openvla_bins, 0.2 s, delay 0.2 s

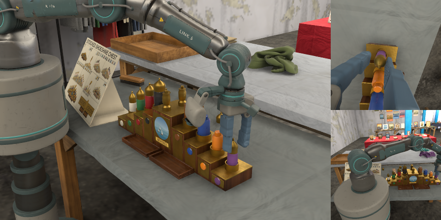R 177 102 1063, 1 93 37, -90 17 -41, 38. Base. Camera 1340, -3 -92 -38

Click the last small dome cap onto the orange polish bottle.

125 95 128 128 128 128 109 128 128 128
